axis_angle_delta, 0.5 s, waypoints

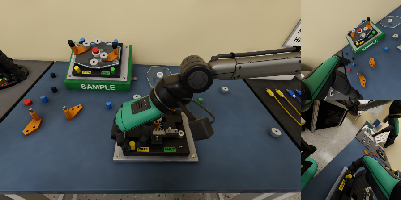R 364 -48 52, -1 6 -100, 14 99 6, 12, tips 16 31 124, 24 56 125, 6 60 125, -10 43 56, -22 42 51. L 497 205 154, 0 0 -100, -99 17 0, 96, tips 15 12 123, 21 -106 124, 4 -106 125, -13 -107 122, -28 -104 102. Base. Head -16 32. Camera 176 -24 379, 69 -23 -69, -26 -96 6

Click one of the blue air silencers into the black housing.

right position: 0.4 0.1 1.4; rotation: -0.06 0.05 -1.00 0.7; gripper: 2.9; thumb: 0.0 -0.6 0.0; index: 0.0 1.3 0.0; middle: 0.0 0.9 0.0; ring: 0.0 -0.4 0.8; little: 0.1 -0.3 0.7
left position: 0.0 0.0 0.0; thumb: 0.0 0.0 0.0; middle: 0.0 0.0 0.0
head: -0.2 -0.1
